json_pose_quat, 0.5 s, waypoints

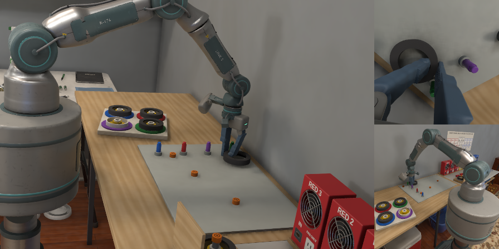R 686 85 26, 0 0 -100, -57 82 0, 16. Base. Camera 40 -1373 676, 30 89 -33, 95 -28 11
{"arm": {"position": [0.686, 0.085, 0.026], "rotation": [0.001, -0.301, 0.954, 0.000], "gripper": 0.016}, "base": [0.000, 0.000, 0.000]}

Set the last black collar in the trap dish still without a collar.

{"arm": {"position": [0.636, 0.129, 0.088], "rotation": [0.001, -0.286, 0.958, 0.002], "gripper": 0.000}}
